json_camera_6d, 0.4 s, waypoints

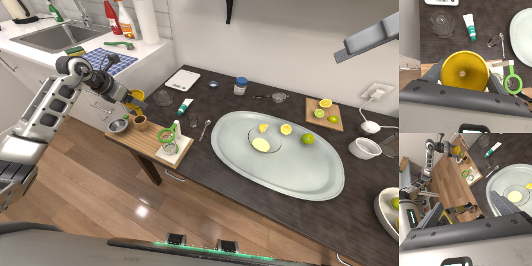R 231 -128 220, -71 26 66, 60 -28 75, 110. L -249 -130 566, 37 18 91, 75 53 -40, 87. Base. Head 6 52. Camera 566, 0 -61 -79
{"right": {"position": [0.231, -0.128, 0.220], "rotation": [-0.378, -0.925, -0.041, 0.595, -0.277, 0.754], "gripper": 0.110}, "left": {"position": [-0.249, -0.130, 0.566], "rotation": [0.553, -0.831, -0.060, 0.749, 0.527, -0.402], "gripper": 0.087}, "base": [0.000, 0.000, 0.000], "head": [0.106, 0.909]}

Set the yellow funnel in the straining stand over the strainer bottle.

{"right": {"position": [0.231, -0.128, 0.220], "rotation": [-0.378, -0.925, -0.041, 0.596, -0.277, 0.754], "gripper": 0.110}, "left": {"position": [-0.142, -0.070, 0.490], "rotation": [0.696, -0.699, -0.165, 0.542, 0.662, -0.517], "gripper": 0.085}, "base": [0.000, 0.000, 0.000], "head": [0.107, 0.909]}
